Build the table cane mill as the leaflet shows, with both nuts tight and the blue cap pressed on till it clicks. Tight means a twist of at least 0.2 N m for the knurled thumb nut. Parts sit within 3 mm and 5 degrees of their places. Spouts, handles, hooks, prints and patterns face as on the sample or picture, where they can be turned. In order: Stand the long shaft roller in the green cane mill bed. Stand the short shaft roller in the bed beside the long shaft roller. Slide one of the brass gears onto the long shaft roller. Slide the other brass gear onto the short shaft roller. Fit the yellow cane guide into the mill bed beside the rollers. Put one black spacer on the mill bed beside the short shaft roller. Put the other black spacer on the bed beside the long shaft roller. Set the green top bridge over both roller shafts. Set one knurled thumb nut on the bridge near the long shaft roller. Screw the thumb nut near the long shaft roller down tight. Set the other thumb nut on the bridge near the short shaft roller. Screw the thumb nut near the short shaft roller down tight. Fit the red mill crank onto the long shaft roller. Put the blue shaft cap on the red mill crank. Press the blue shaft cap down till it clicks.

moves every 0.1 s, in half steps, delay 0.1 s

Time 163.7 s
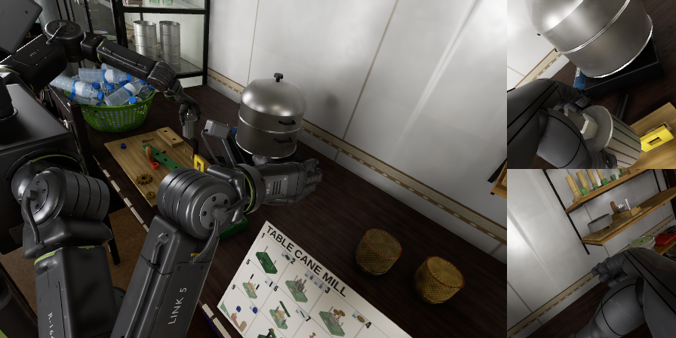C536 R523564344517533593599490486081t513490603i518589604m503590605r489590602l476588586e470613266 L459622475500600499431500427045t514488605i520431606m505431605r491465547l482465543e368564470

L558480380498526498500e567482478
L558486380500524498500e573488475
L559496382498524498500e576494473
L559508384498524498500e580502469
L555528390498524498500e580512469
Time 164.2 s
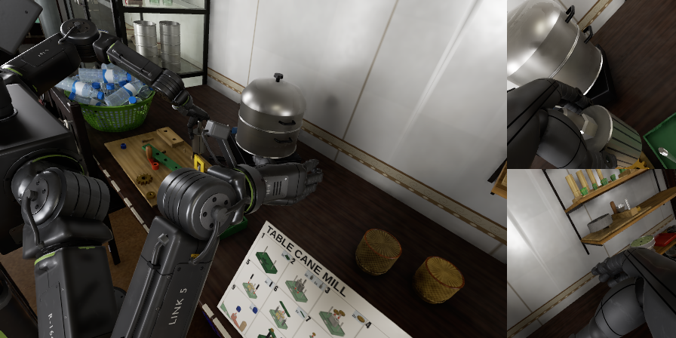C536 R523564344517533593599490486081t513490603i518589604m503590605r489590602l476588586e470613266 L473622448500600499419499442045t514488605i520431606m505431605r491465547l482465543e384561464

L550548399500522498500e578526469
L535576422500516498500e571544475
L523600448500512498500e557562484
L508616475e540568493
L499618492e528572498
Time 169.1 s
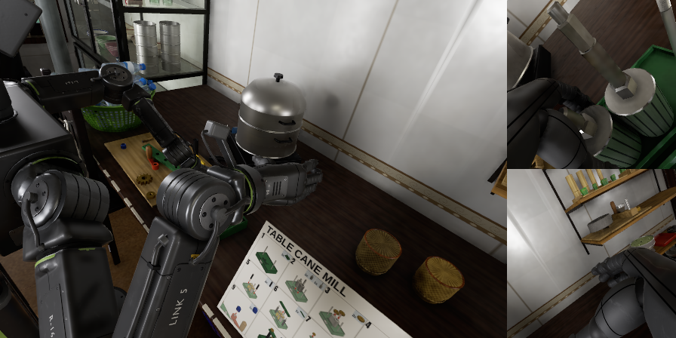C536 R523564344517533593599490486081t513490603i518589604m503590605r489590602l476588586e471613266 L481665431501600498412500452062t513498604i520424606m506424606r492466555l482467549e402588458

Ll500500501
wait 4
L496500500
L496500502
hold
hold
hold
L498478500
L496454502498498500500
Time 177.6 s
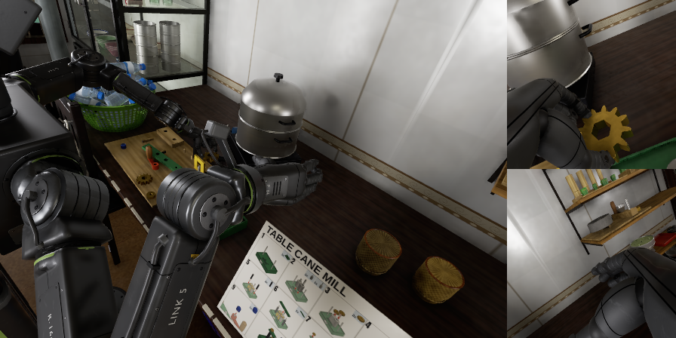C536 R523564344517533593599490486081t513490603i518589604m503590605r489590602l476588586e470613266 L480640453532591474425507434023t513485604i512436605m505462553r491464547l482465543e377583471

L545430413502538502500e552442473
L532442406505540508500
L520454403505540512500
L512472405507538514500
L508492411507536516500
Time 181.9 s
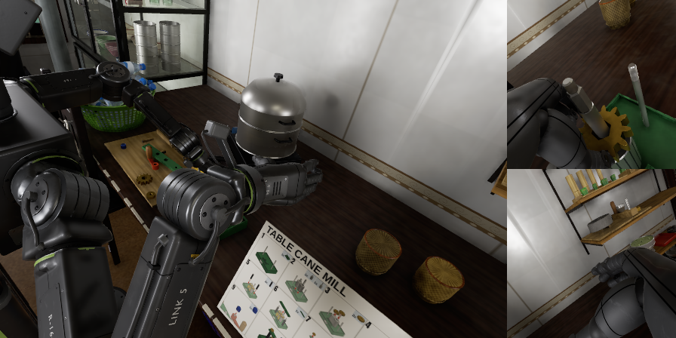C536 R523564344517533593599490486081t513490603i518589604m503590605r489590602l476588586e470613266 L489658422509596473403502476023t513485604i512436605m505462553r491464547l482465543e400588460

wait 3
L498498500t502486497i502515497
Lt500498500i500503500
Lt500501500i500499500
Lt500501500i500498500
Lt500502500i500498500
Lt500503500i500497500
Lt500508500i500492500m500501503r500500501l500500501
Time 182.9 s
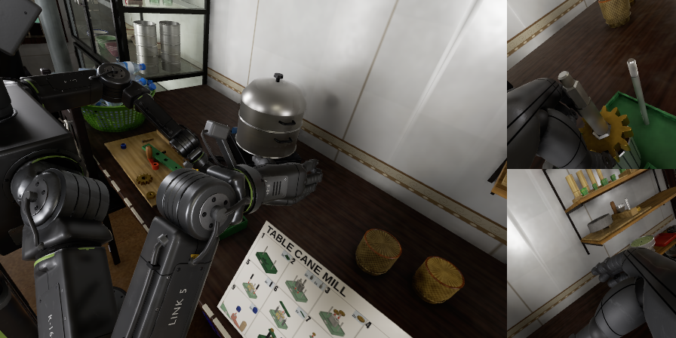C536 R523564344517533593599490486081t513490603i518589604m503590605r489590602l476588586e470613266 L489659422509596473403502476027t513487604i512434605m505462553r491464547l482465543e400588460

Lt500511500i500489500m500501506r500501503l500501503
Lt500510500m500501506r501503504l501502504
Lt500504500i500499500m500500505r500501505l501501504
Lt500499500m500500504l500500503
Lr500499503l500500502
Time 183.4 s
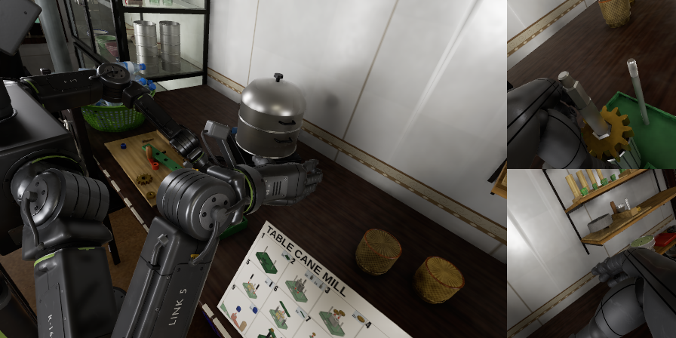C536 R523564344517533593599490486081t513490603i518589604m503590605r489590602l476588586e470613266 L489659422509596473403502476042t513498604i512424606m505463560r492466552l482467547e400588460

Lr500500502
Lt500499500l500500501
Lr500500501l500500501
Lr500500501
L498490498
L498470498l501500501
L486448505498504498500
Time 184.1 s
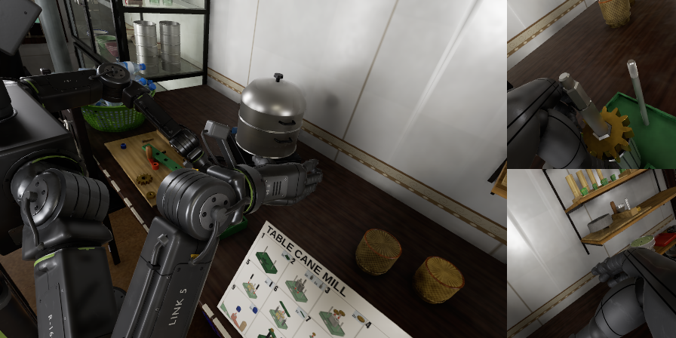C536 R523564344517533593599490486081t513490603i518589604m503590605r489590602l476588586e470613266 L489658422509596473403502476039t513496604i512425606m505463562r492466555l482467550e400588460

L461434521495510490500e452456529
L430434541493518482500t500502500i500498500
L403454556490524475500
L392476561490528473500e375476548
L399490555490528477500e409446524
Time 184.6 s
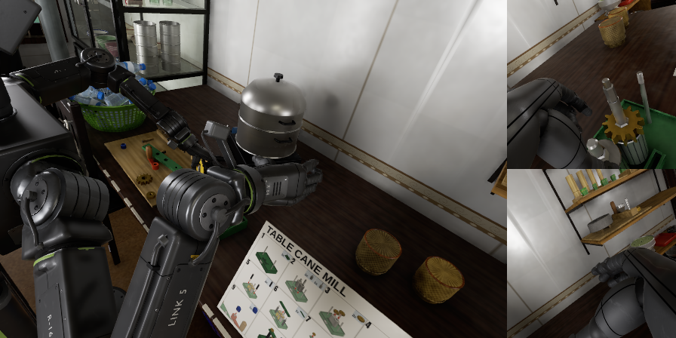C536 R523564344516533593599490486081t513490603i518589604m503590605r489590602l476588586e470613266 L478646430516593467402512486041t513497604i512424606m505463562r492466555l482467550e386581468

L415498544493526480500e471388488
L425498547495522482500e502374470
L415504556497524488500e485416481
L400512563498532494500e446478505
L388526563502540502500e427522521
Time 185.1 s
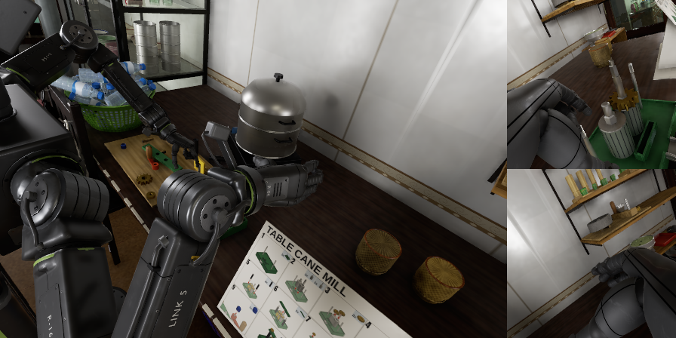C536 R524565343516533593599490486081t513490603i518589604m503590605r489590602l476588586e470613266 L460645441522589460404526505042t513498604i512423606m505463562r492466555l482467550e374564468

L386540565507544510500e431532520
L392550561511542517500e453534515
L401552556513542521500e471530510
L409552552516540523500e484526507
L413554552518540523500e490522505
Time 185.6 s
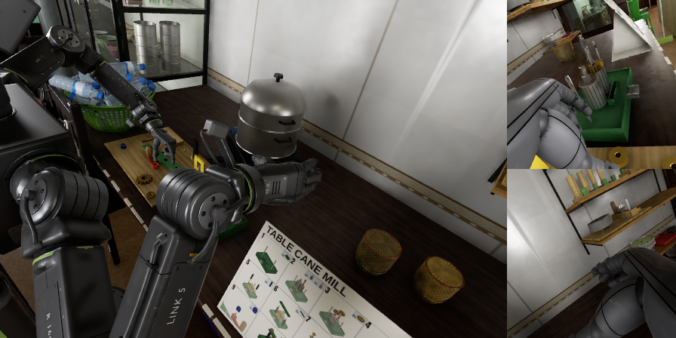C536 R523564344517533593599490486081t513490603i518589604m503590605r489590602l476588586e470613266 L434655456500592462409516539042t513498604i512423606m505463562r492466555l482467550e360571473

L415560548517540521500e494532506
L420568541515538519500e495548508
L442570526511526515500e495558508
L465564510e494556506
L484544501
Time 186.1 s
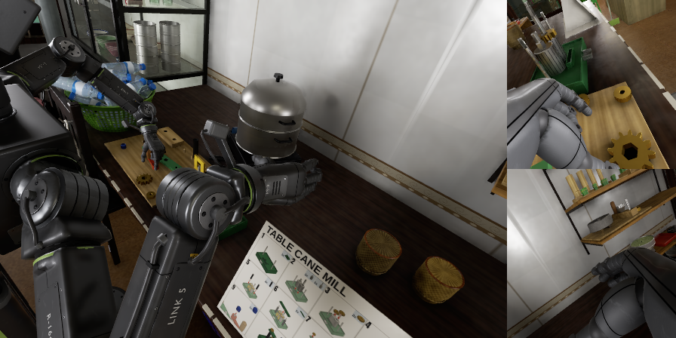C536 R523564344517533593599490486081t513490603i518589604m503590605r489590602l476588586e470613266 L419669464481594473420501559042t513498604i512423606m505463562r492466555l482467550e358581474

hold
hold
hold
L496516494500502500500e496516500
L491530491e492534503
L489542489e490542501
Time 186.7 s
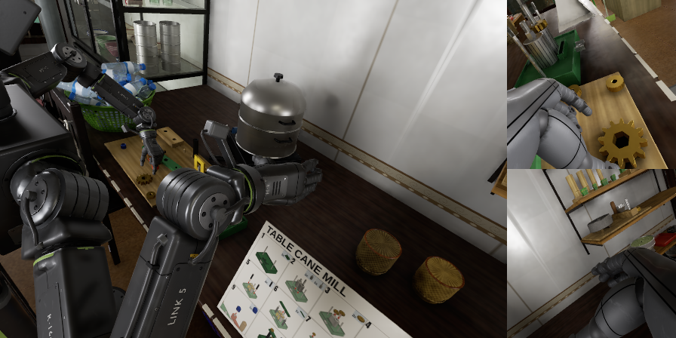C536 R523564344517533593599490486081t513490603i518589604m503590605r489590602l476588586e470613266 L419674463480594474420500560042t513498604i512423606m505463562r492466555l482467550e357585475

L489542489e488540499
L491538489e490540499
L491530491
L494520492
hold
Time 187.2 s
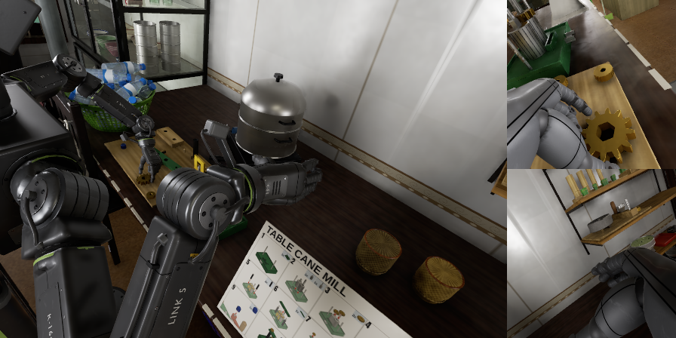C536 R523564344517533593599490486081t513490603i518589604m503590605r489590602l476588586e470613266 L417682461480594474420500560042t513498604i512423606m505463562r492466555l482467550e355593474

hold
Lt500497500i501501500
Lt500495500i500504500
hold
Lt500495500i500504500
Lt499495500i500504500
Li500504500
Lt499496500i500504500
Lt500496500i500504500
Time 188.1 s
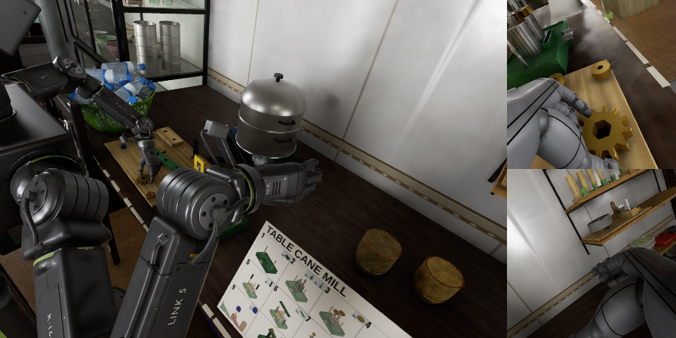C536 R523564344517533593599490486081t513490603i518589604m503590605r489590602l476588586e470613266 L417683461480594474420500560033t513492604i512430606m505463562r492466555l482467550e355593474

Lt500495500i500504500
Lt500495500i500504500
Li500505500
Lt500499500i500501500
Lt500490499i501509499m500500499r500500499l500500499
Lt501481497i502518497m500500497r500500497l500500498
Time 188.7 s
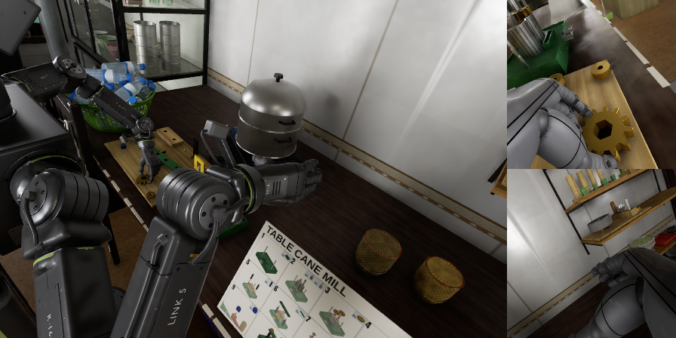C536 R523564344517533593599490486081t513490603i518589604m503590605r489590602l476588586e470613266 L417682461480594474420500560028t513489604i513433606m505463562r492466555l482467550e355593474

Lt502475495i503524494
Lm500500497l501500498
Lt501476494i502523493m500500497r500500498l501500498
Lt501483497i501516497r500500498
Lt500485497i501514497m500500497r500500498l500500498
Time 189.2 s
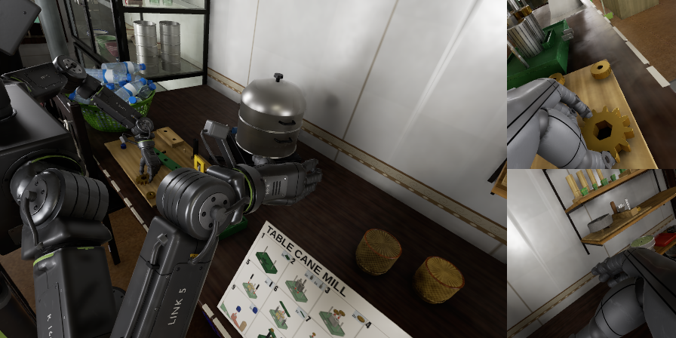C536 R523564344517533593599490486081t513490603i518589604m503590605r489590602l476588586e470613266 L417683461480594474420500560023t513486604i512437605m505463557r492466552l483467547e355593474

Lt501483497i502517497r500500498l500500498
Lt500488498i501512498m500500498r500500498
Lt501485497i502515497m500500498r500500498l500500498
Lt501483497i502518496r500499498
Lt501480496i502520495m500499498l500499499
L498498500t501478495i502522494l500499499
L498478500t502475494i503524493r500499499e484494499
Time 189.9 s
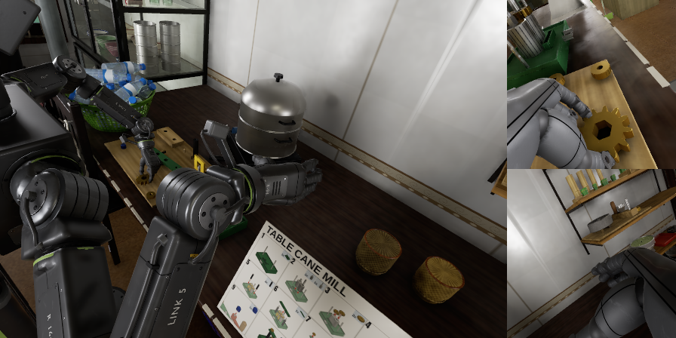C536 R523564344517533593599490486081t513490603i518589604m503590605r489590602l476588586e470613266 L417682461480594474420500560023t513486604i513436605m505463553r492465548l482466544e355593474

L500454498500498498500t502479495i503521495l500499499e470490500
L513430485498490494500t502482496i502518496e458482499
L526416472495478488500t502489498i501511498r499499499e450480497
L538418462491468485500t502487498i501514498e456478497
L545430457489462483500t502484497i502516497e466484496
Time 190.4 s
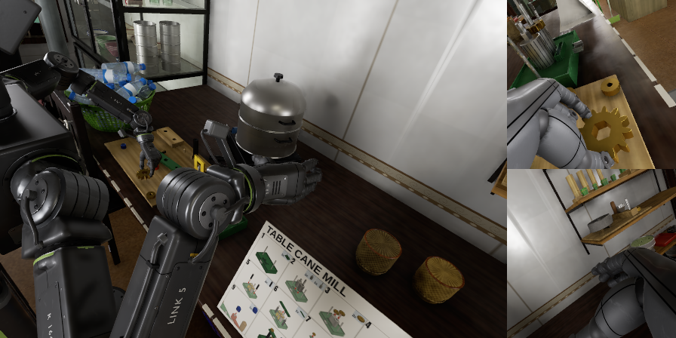C536 R523564344517533593599490486081t513490603i518589604m503590605r489590602l476588586e470613266 L420670458487595471416505553024t512486604i512436605m505462553r491464547l482465543e346589474

L549442453487460481500t502481497i502519496
L553446451487458481500t503479495i503521494
L563446450489458483500t503476494i503523493
L575442449489456489500t503475494i503524493
L591440448492458495500
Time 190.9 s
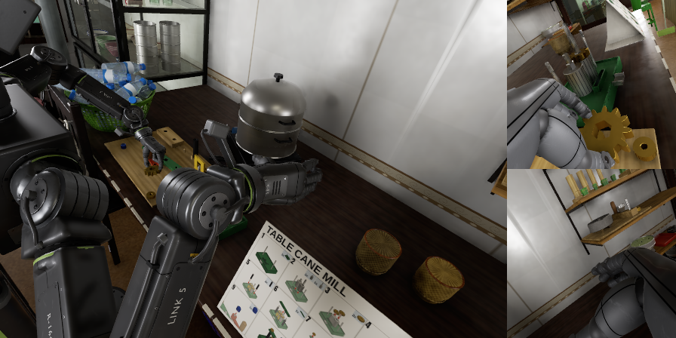C536 R523564344517533593598490486081t513490603i518589604m503590605r489590602l476588586e470613266 L433658447509592462405520524024t513486604i513437605m505462553r491464547l482465543e345584474

L603442451494458500500
L614444459499460508500
L618448466501464514500
L622452472503466520500
L625456476504468524500
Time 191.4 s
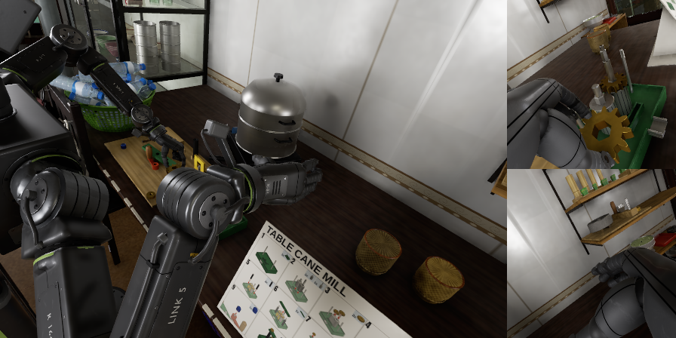C536 R523564344517533593598490486081t513490603i518589604m503590605r489590602l476588586e470613266 L458646437516592463401515494024t513486605i513437605m505462553r491464547l482465543e375561467

L623466478504470524500
L613482479503474522500
L577510485503482514500
L538530494
L510530499
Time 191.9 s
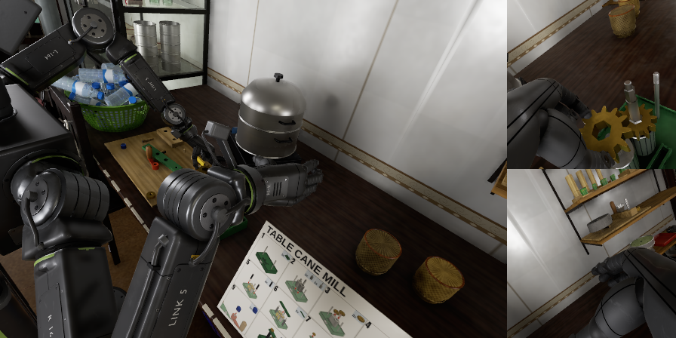C536 R524564343517533593599490486081t513490603i518589604m503590605r489590602l476588586e470613266 L481643433508594467403500476023t513486605i513437605m505462553r491464547l482465543e401551448

hold
hold
hold
hold
L498498500502500500500
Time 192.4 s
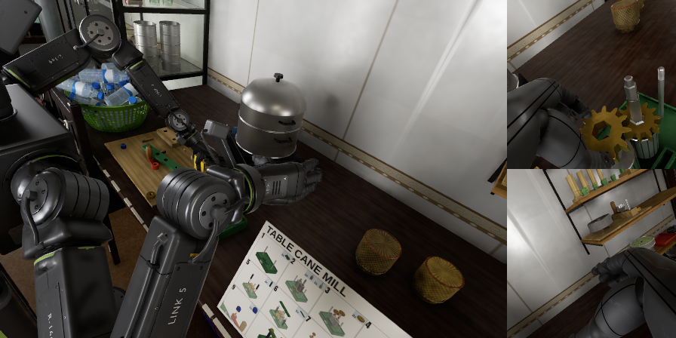C536 R523564344517533593599490486081t513490603i518589604m503590605r489590602l476588586e470613266 L481646433508594468403500475023t513486605i513437605m505462553r491464547l482465543e402553448

L498502500504502500500
L498506500508502499500
L498510500508502501500
L496510500
L496510500
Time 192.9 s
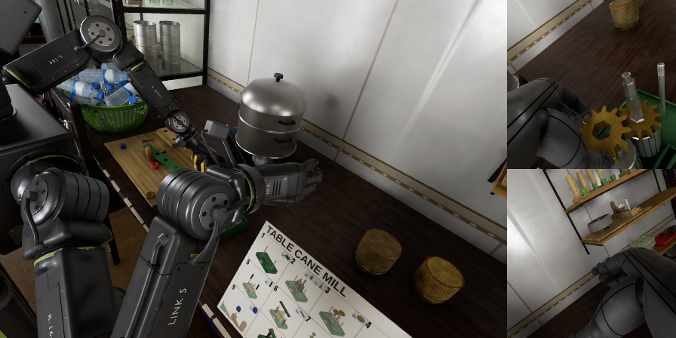C536 R523564344517533593599490486081t513490603i518589604m503590605r489590602l476588586e470613266 L482648433507596472403500476023t513486605i513437605m505462553r491464547l482465543e404553446

L496512500e503516508
L498512500e501516510
L498510498
L498510498
L496510498
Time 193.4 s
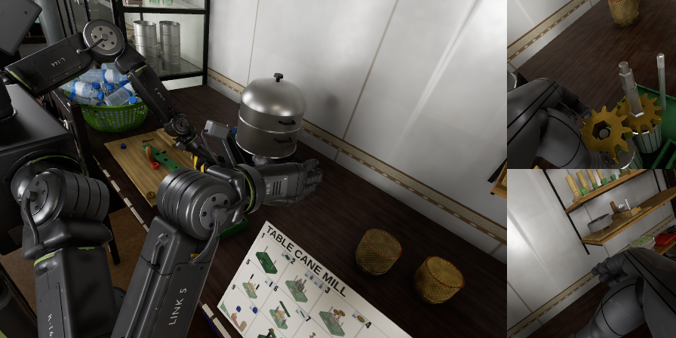C536 R523564344517533593599490486081t513490603i518589604m503590605r489590602l476588586e470613266 L481651433507596472403500476023t513486605i513437605m505462553r491464547l482465543e405555447

L496512500
L498510502
L498512502
L498512500
L496512498
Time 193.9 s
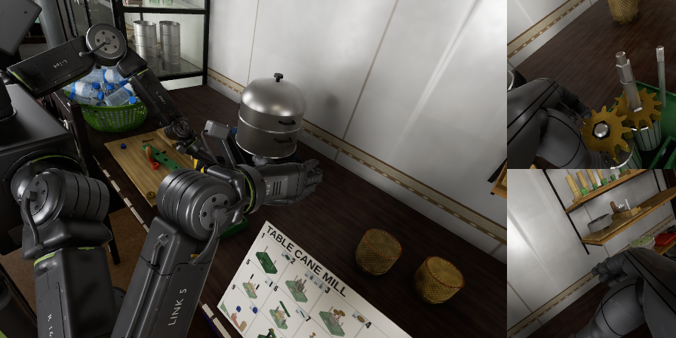C536 R523564344517533593599490486081t513490603i518589604m503590605r489590602l476588586e470613266 L482654433507596472403500476023t513486605i513437605m505462553r491464547l482465543e405558448

L496510498
L496510500
L498510500
L498512500
L498510500
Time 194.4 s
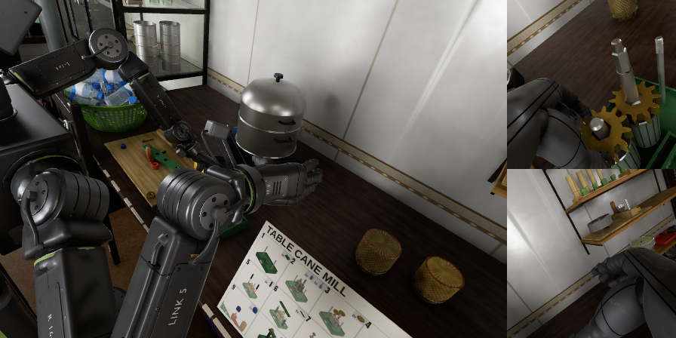C536 R523564344517533593599490486081t513490603i518589604m503590605r489590602l476588586e470613266 L481657433507596472403500476023t513486605i513437605m505462553r491464547l482465543e406561449

L496508500
L496504500
hold
hold
L498502498t502485497i501514497
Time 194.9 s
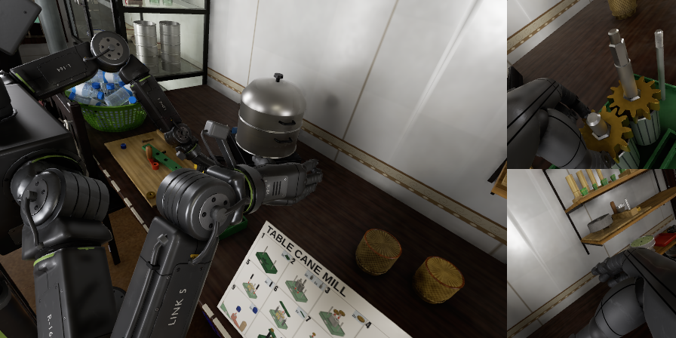C536 R523564344517533593599490486081t513490603i518589604m503590605r489590602l476588586e470613266 L481659433507596472403500476023t513486605i513437605m505462553r491464547l482465543e406562450

Lt500497500i500503500
Lt500501500i500499500
Lt500502500i501499500
Li500498500
Lt500503500i500497500
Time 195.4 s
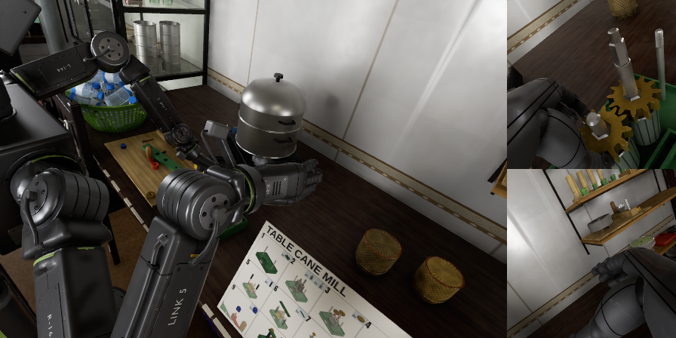C536 R523564344517533593599490486081t513490603i518589604m503590605r489590602l476588586e470613266 L481659433507596472403500476026t512487604i512435605m505462553r491464547l482465543e406562450

Lt501508500i500492500m500501503r500501502l500501502
Lt501511500i500489500m500500505r500501503
L498498500t502510500i501489500m500500506r500502506l501502505
Lt501503500i501496500m500500505r500500504l500500503
Lt500499500i500501500m500500504r500500502l500500502
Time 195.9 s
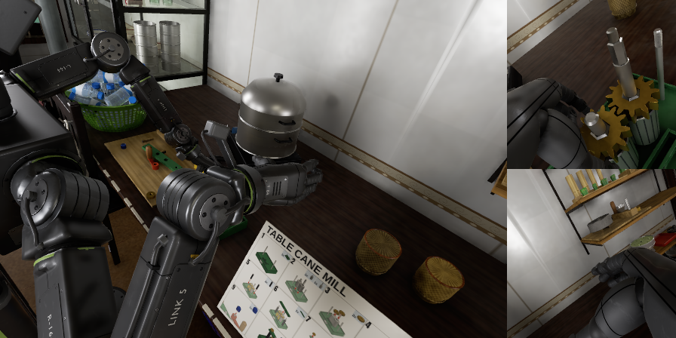C536 R523564344517533593599490486081t513490603i518589604m503590605r489590602l476588586e470613266 L481659433507596472403500476043t513498605i513422605m505463559r491466552l482467547e406563450

Li500503500m500501503r500500502l500500501
hold
Lm500500501l501500501
Li500501500r500500502l501500501
Ll500500501
L496490500l500500501
L496470500l500500501
L492448503504504498500
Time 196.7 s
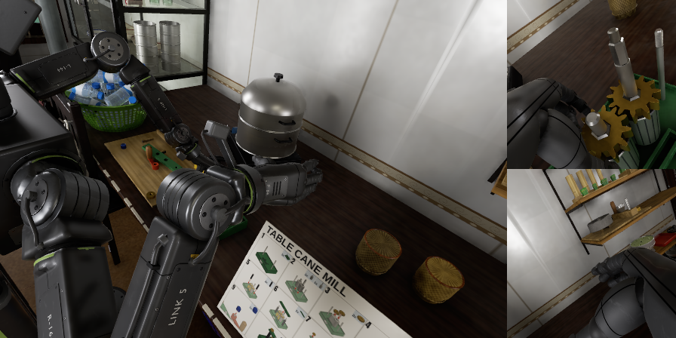C536 R523564344517533593599490486081t513490603i518589604m503590605r489590602l476588586e470613266 L481658433507596472403500476039t513496605i513426605m505463562r491466555l482467549e406561449

L483432509510512497500
L469430518516520495500t500505500i500495500
L458442527522528493500t500510500i500489500
L450458533526532492500t500512499i500488499
L446470536526534492500
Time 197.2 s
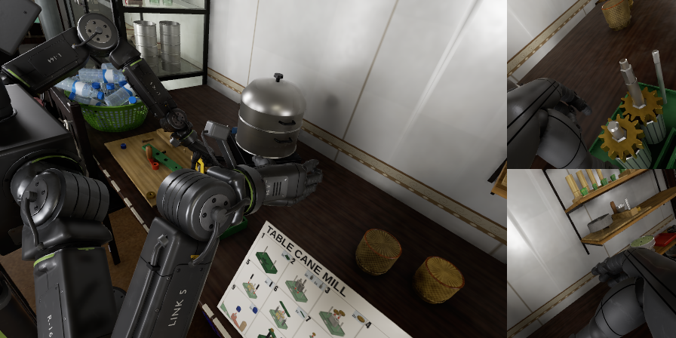C536 R523564344516533593599490486081t513490603i518589604m503590605r489590602l476588586e470613266 L476645437508598482401506489051t513504605i513417605m505463562r491466555l482467550e396550451

L446476536526534492500
L450480537528534492500
L454484539528536492500
L459490543528536492500
L463496544528534492500
